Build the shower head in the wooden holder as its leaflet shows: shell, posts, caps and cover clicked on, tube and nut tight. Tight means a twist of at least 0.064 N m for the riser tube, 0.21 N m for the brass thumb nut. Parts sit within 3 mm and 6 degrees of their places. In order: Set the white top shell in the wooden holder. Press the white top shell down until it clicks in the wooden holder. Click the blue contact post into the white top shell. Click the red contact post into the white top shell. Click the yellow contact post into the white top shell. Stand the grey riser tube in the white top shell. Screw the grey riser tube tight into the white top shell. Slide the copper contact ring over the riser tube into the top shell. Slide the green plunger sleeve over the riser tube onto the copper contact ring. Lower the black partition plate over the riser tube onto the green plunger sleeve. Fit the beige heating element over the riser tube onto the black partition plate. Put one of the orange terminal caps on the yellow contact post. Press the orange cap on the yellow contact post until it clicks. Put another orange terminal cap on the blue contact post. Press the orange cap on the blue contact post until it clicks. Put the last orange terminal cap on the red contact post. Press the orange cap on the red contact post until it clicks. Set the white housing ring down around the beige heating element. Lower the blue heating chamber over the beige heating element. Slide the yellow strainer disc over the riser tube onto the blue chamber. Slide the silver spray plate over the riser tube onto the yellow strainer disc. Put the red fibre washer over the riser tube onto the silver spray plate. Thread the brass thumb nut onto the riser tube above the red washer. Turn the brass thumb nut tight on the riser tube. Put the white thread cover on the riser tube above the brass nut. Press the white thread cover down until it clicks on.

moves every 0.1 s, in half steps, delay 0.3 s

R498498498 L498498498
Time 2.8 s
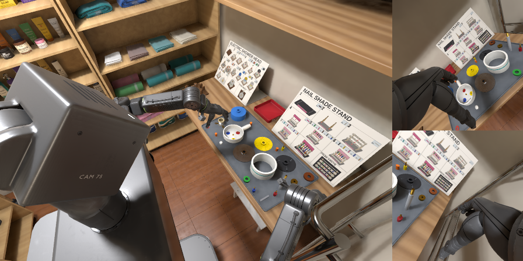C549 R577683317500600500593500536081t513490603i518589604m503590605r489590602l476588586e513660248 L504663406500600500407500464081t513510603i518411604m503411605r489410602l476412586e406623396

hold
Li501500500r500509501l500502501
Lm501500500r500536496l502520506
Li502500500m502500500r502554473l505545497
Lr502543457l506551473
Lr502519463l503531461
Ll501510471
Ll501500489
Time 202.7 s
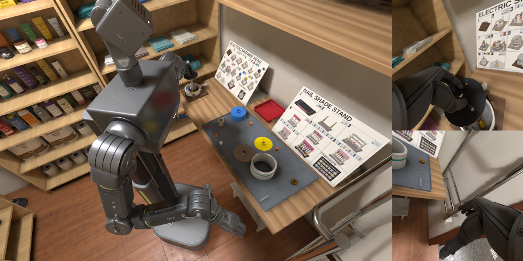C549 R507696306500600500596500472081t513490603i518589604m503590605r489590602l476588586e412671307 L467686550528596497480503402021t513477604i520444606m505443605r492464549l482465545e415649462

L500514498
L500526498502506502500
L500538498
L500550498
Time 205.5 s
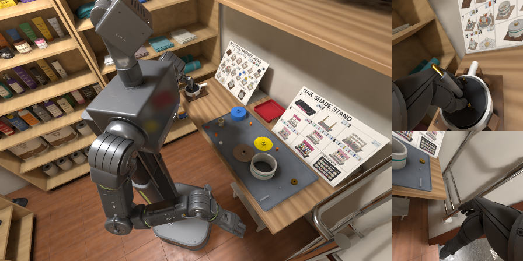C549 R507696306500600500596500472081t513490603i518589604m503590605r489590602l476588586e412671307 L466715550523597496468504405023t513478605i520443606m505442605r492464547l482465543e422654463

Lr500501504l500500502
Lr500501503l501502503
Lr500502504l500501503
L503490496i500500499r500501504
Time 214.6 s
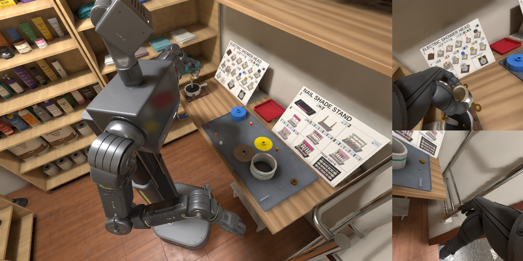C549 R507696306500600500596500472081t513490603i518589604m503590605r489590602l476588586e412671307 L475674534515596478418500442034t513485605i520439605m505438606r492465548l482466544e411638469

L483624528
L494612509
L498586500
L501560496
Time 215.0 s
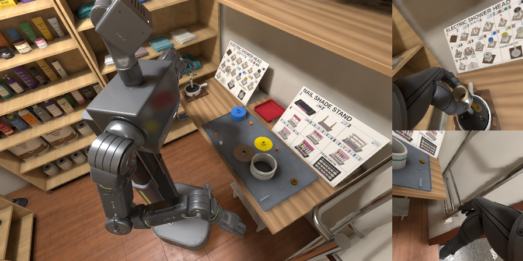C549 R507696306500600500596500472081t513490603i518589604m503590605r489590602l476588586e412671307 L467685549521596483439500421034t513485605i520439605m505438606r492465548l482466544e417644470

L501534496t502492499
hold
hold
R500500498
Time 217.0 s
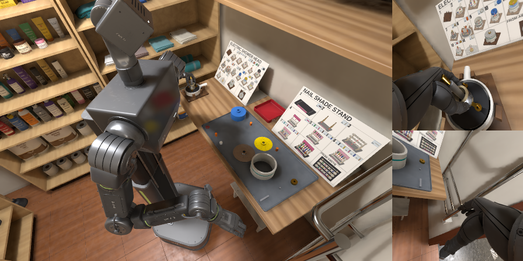C549 R507696306500600500596500472081t513490603i518589604m503590605r489590602l476588586e412671307 L466710550518598487440500420033t513485605i520439605m505438606r492465548l482466544e425651469

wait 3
Lt500496499i500502500m500502499
Lt500499500i500500501m500501500
Lt500501500i500499500m500499500
Lt500502500i500498500m500498500
Lt500502500i500498499m500498500
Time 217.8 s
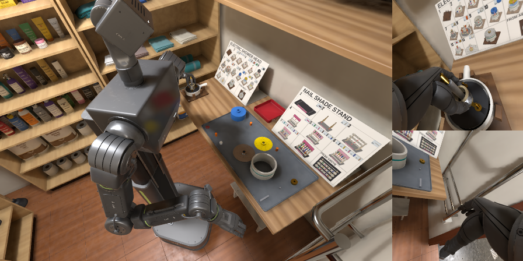C549 R507696306500600500596500472081t513490603i518589604m503590605r489590602l476588586e412671307 L466710550518598487440500420034t513485605i520438605m505438606r492465548l482466544e425651469

Lt500503500i500497500m500497500
Lt500504500i500495500m500495500r500501502l500501502
Lr500501504l500501503
Lr500501503
hold
L500488498r500500502l500500501
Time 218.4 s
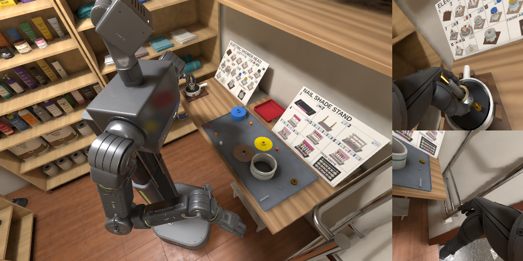C549 R507696306500600500596500472081t513490603i518589604m503590605r489590602l476588586e412671307 L466710550518598487440500420042t513489605i520434605m505434606r492465549l482466544e425651469

L500468498l500500501
L500434498l500500501
L500398498t500499500r500500503l501500503
L506378485500506502500
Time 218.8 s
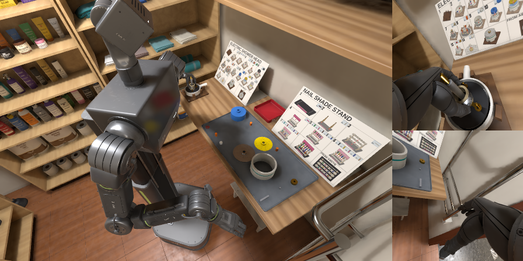C549 R507696306500600500596500472081t513490603i518589604m503590605r489590602l476588586e412671307 L467709550518598487440500420047t513491605i520432605m505431606r492466552l482467547e424651469

L518376462503520505500
L534400437505536507500t500495500i500506500m500506500
L546434414509550509500t500489500i500511500m500512500
L553466399511558510500t500497499i499502500m500502499r500500499
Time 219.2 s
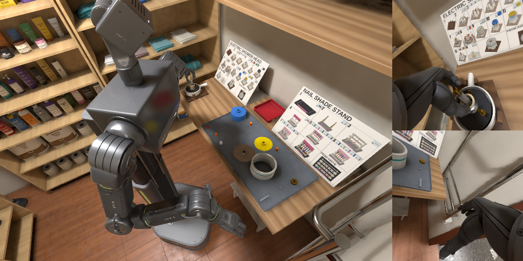C549 R507696306500600500596500472081t513490603i518589604m503590605r489590602l476588586e412671307 L467693549517598487439500421046t513490605i520432605m505431606r492466556l482467550e417645468

L556488390513562508500t500492498i499504499m500504498r500500498l500500498
L555502385513564508500t500497500i500504500m500503500r499500500l500501500
L551508385513564506500i500504500
L549512384515564505500t500501501i500500501m500501501r500500501l500500501
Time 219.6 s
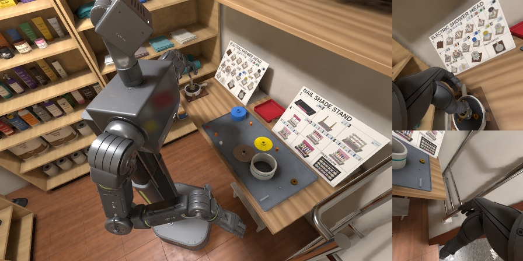C549 R507696306500600500596500472081t513490603i518589604m503590605r489590602l476588586e412671307 L474683536507599490420500441033t513483604i520438605m505438605r492466555l482467550e411643465

L547514384515564505500t500495499i500502500m500502499r500500499l500499500
L545518384516564503500t500498500i500501500m500501500r501500500
L543520383516566501500t500496499i500503499m500503499r500500499
L539522383514566498500t499501500i500501500m500500501r500500501
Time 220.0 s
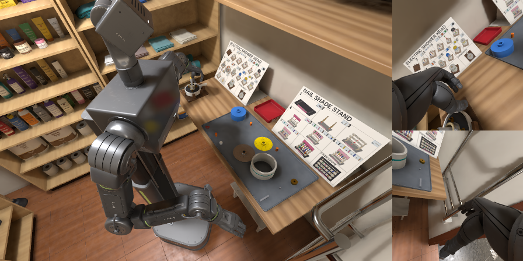C549 R507696306500600500596500472081t513490603i518589604m503590605r489590602l476588586e412671307 L482684517501600497404500473026t513480605i520441606m505442606r492466555l482467550e409644460

L537524380514564498500e494512473
L534526380515564496500i500499500m500499500
L534528380515564494500
L529532381515564492500
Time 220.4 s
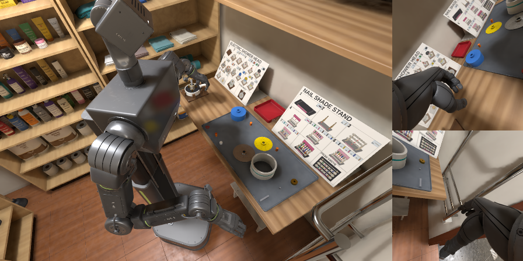C549 R507696306500600500596500472081t513490603i518589604m503590605r489590602l476588586e412671307 L488687501500600506400500505021t513477604i520444605m505444605r492466555l482467550e407644457

L527534381513564492500
L525536380514564490500
L524540378512564488500
L522544378510564487500e506514485
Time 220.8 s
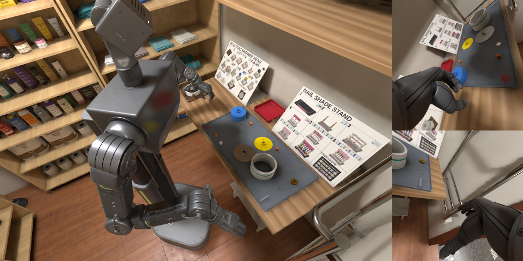C549 R507696306500600500596500472081t513490603i518589604m503590605r489590602l476588586e412671307 L495692479507599516410499544023t512478604i520443605m505443605r492466556l482467550e406646452

L517550379510564485500e510518487
L515556383508562487500e513520492
L513562393506558487500e516512513
L510560414504546488500e520500538
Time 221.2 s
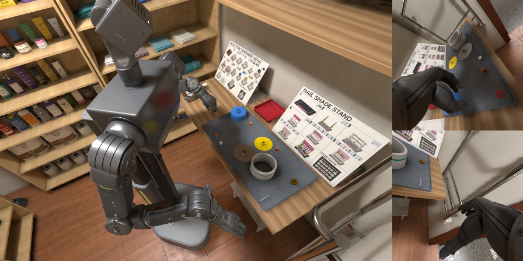C549 R507696306500600500596500472081t513490603i518589604m503590605r489590602l476588586e412671307 L499699459519596518432500573023t512479604i520443605m505443605r492466556l482467550e407648449

L506556440503532492500e520494552
L501544466501520494500e517492545
Le512496528
hold
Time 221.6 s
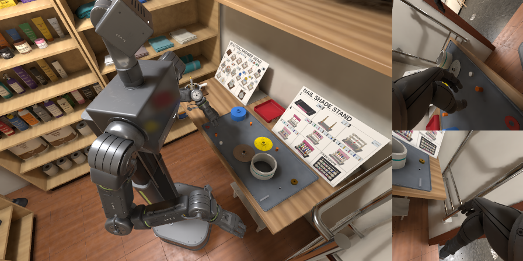C549 R507696306500600500596500472081t513490603i518589604m503590605r489590602l476588586e412671307 L501707444530594515455500589023t512479604i520443605m505443605r492466556l482467550e409649451

hold
hold
hold
hold
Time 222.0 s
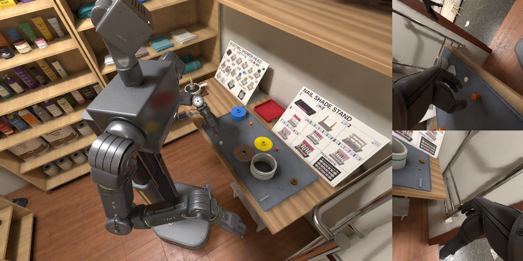C549 R507696306500600500596500472081t513490603i518589604m503590605r489590602l476588586e412671307 L502713439534593513463500593023t512479604i520443605m505443605r492466556l482467550e411648456

hold
hold
hold
L500502500
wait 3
L499516504e507496517
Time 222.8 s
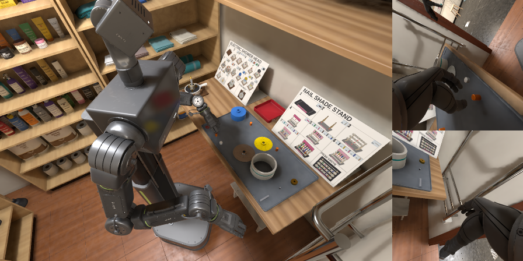C549 R507696306500600500596500472081t513490603i518589604m503590605r489590602l476588586e412671307 L501713439534593513463500593023t512479604i520443605m505443605r492466556l482467550e411648457

L501534506e516496529
L501548508e520500528
L501550506
L499542504
L500532500
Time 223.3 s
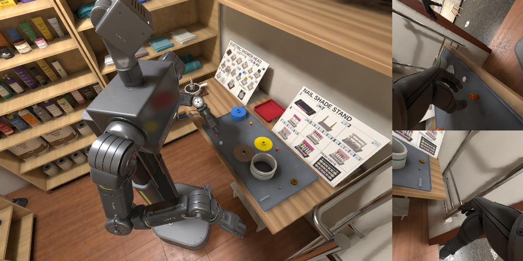C549 R507696306500600500596500472081t513490603i518589604m503590605r489590602l476588586e412671307 L502715440534593513463500593023t512479604i520443605m505443605r492466556l482467550e412648459

hold
L498510498
hold
Lt500498500i500502500m500502500
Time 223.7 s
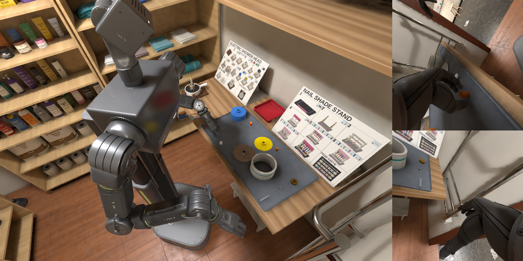C549 R507696306500600500596500472081t513490603i518589604m503590605r489590602l476588586e412671307 L502723441534593513463501593023t512479604i520443605m505443605r492466556l482467550e415649460

L500500500t500496500i500504500m500504500
Lt500496500m500504500
Lt500496500i500504500m500505500
L500498500t500497500i500504500m500505500
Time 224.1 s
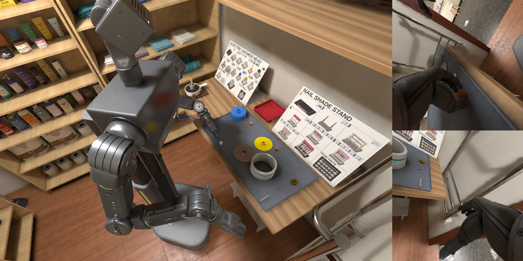C549 R507696306500600500596500472081t513490603i518589604m503590605r489590602l476588586e412671307 L502724441534593513463500593023t512478604i520443605m505443605r492466556l482467550e415650460

Lt500497500i500504500m500505500
Lt500497500i500504500m500505500
Lt500501500i500504500m500499500
Li500504500m500499499
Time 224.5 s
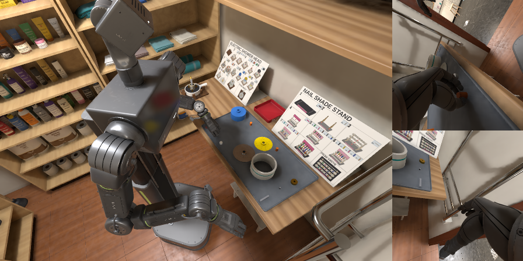C549 R507696306500600500596500472081t513490603i518589604m503590605r489590602l476588586e412671307 L502724441534593513463500593012t513473604i520449605m505450605r492466556l482467550e415650460

Li500505500
Li500505500
Lt500497500i500501500m500501500
Lt501494499i499501499m500502500r500500498l500500499
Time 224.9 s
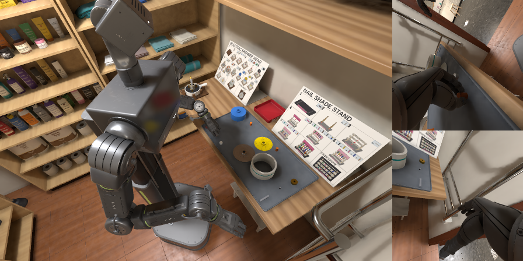C549 R507696306500600500596500472081t513490603i518589604m503590605r489590602l476588586e412671307 L502724441534593513463500593011t512474605i520453605m505450605r492466556l482467550e415650460

Ll500500498
Lt500495499i499502499m500503499r500500497
Ll500500498
Lm500504498r500500498l500500498
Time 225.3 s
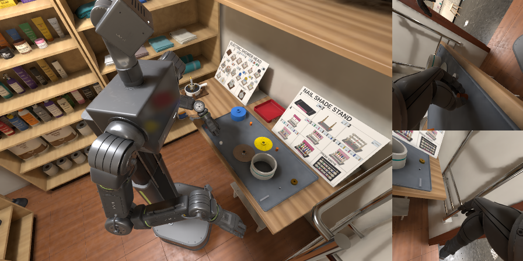C549 R507696306500600500596500472081t513490603i518589604m503590605r489590602l476588586e412671307 L502724441534593513463500593008t513473604i520456605m505450605r492466555l482467550e415650460

Lt500495499r500499498
hold
Lr500499498l500499499
hold
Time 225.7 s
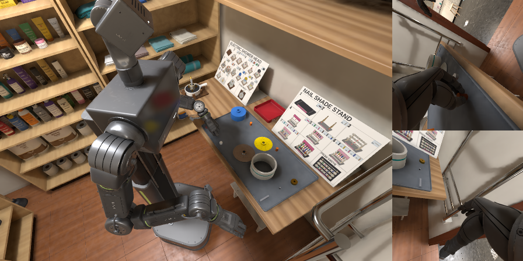C549 R507696306500600500596500472081t513490603i518589604m503590605r489590602l476588586e412671307 L502724441534593513463500593007t513472604i519456605m505450605r492466552l482467547e415650460

L500492502t500494498m500504499
L499476504500498500500
L497458518500490500500l501500499
L495446542500476500500m499505498
L491440569500460500500r500500499e458470481
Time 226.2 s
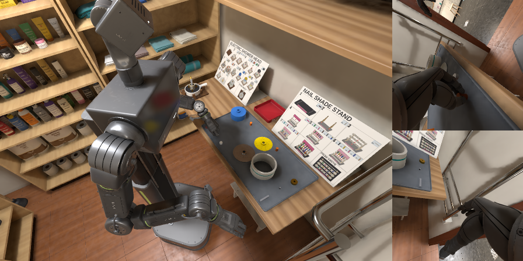C549 R507696306500600500596500472081t513490603i518589604m503590605r489590602l476588586e412671307 L502723441534593513463500593006t513472604i519456605m506450605r492465550l482466546e414649461

L487442593500448500500t499494498i500502499e454470472
L482448613500440500500t499493498l500500499e457472467
L478454624500438500500e463476468
L472460635500436498500i500501500m500505498r499499499
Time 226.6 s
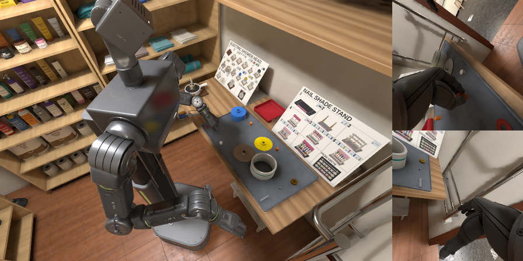C549 R507696306500600500596500472081t513490603i518589604m503590605r489590602l476588586e412671307 L501715448531593518450501586006t513472604i519456605m505450605r492465549l482466545e409644459

L467464645502436498500
L459468651502436498500
L455470657502438500500
L448474662502442500500e495490505
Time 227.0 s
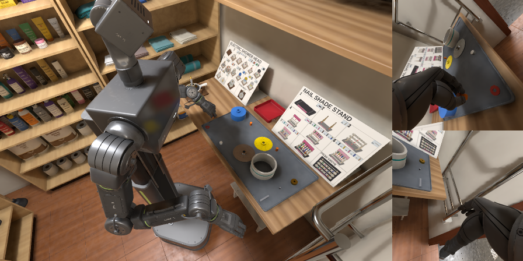C549 R507696306500600500596500472081t513490603i518589604m503590605r489590602l476588586e412670307 L497708466524594526426501567005t512471604i520457605m505450605r492465549l482466544e404641455

L441478663502448500500e499490516
L436484662502454498500e510506512
L430488659502462498500e518514515
L427496654502468500500e522514524
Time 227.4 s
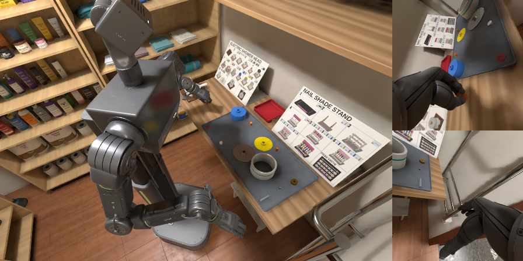C549 R507696306500600500596500472081t513490603i518589604m503590605r489590602l476588586e412670307 L490703492514593533407501537005t512471604i520457605m505450605r491464548l482466544e402638455

L424502648502474500500m500506497
L428512630502480500500
L439522604
L456528572502492500500e537524520
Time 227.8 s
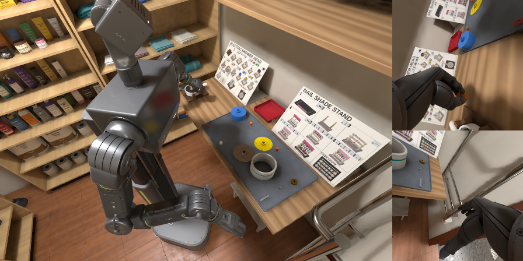C549 R507696306500600500596500472081t513490603i518589604m503590605r489590602l476588586e412671307 L479701519507593535401502515005t512471604i520457605m505450605r491464548l482466544e404639458

L476528539e532530505
L489522517e523526498
hold
L498506500
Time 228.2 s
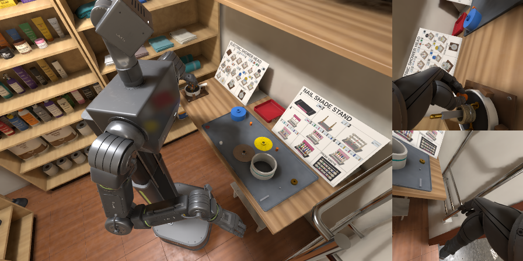C549 R507696306500600500596500472081t513490603i518589604m503590605r489590602l476588586e412671307 L468704538504593535400502507005t512472604i520457605m505451605r491464548l482466544e410641464

hold
hold
hold
hold
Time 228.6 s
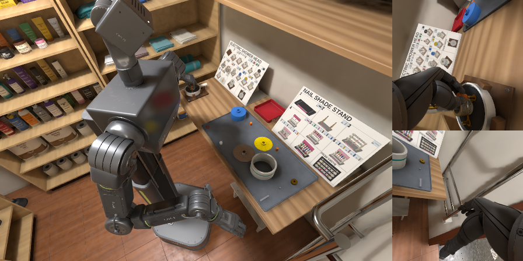C549 R507696306500600500596500472081t513490603i518589604m503590605r489590602l476588586e412671307 L467707540504593536400502506005t512472604i520457605m505451605r491464548l482466544e413645464

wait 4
L501498496
hold
hold
hold
L498502498499500496500
L499504496497502491500
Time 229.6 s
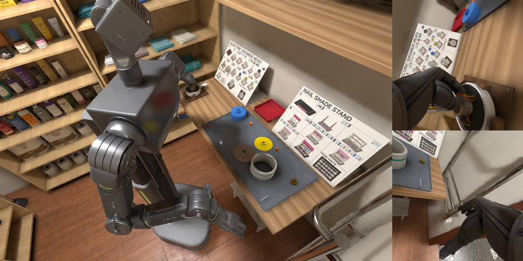C549 R507696306500600500596500472081t513490603i518589604m503590605r489590602l476588586e412671307 L467707540503593536400501506005t512472604i520457605m505451605r491464548l482466544e413645464

L499508496
L498510498499500496500
L498514498
L500516498
